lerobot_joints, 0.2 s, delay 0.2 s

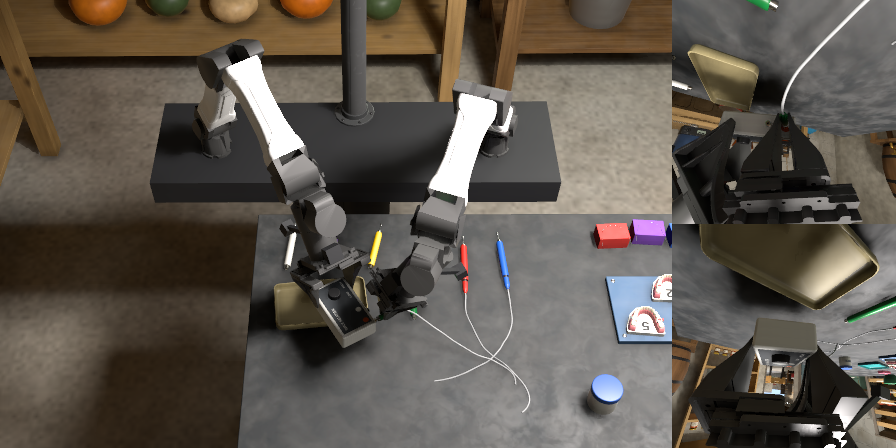R joints 32 26 95 21 90 -1, 474 -39 103, 52 32 -79, -54 84 -1, 70. L joints 20 41 71 42 61 -28, 514 63 98, 19 -59 -79, 84 51 -18, 10. Camera 1420 18 1496, -62 -3 -78, -2 100 -2
{"right_j1.pos": 32.4, "right_j2.pos": 25.6, "right_j3.pos": 95.4, "right_j4.pos": 21.4, "right_j5.pos": 90.3, "right_j6.pos": -0.9, "right_grip.pos": 93, "left_j1.pos": 20.4, "left_j2.pos": 40.7, "left_j3.pos": 71.1, "left_j4.pos": 42.5, "left_j5.pos": 61.2, "left_j6.pos": -28.3, "left_grip.pos": 13}

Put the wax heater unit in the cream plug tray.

{"right_j1.pos": 32.5, "right_j2.pos": 25.6, "right_j3.pos": 95.4, "right_j4.pos": 21.4, "right_j5.pos": 90.7, "right_j6.pos": -0.8, "right_grip.pos": 80, "left_j1.pos": 20.6, "left_j2.pos": 41.3, "left_j3.pos": 69.8, "left_j4.pos": 43.1, "left_j5.pos": 61.4, "left_j6.pos": -28.1, "left_grip.pos": 0}
